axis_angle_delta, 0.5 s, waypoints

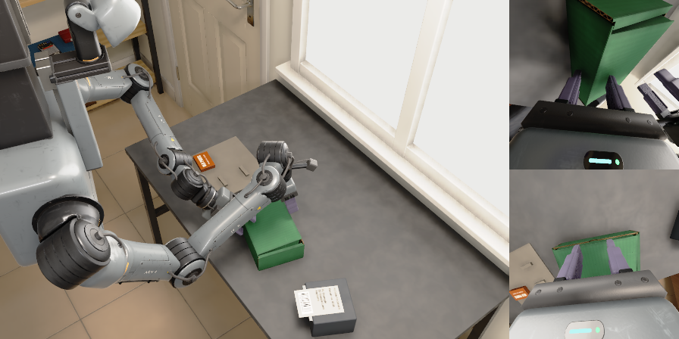R 574 -6 916, 24 -1 -97, -3 -100 0, 46. L 451 15 844, 65 -42 -63, 70 0 72, 47. Base. Camera 169 -895 2111, 22 64 -74, 94 -34 -1

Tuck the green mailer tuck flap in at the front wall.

right position: -2.1 0.2 -3.3; rotation: -0.02 -1.00 0.02 18.7
left position: -0.5 0.4 -0.1; rotation: 0.40 0.91 0.10 0.8; gripper: 4.6
base: 0.0 0.0 0.0
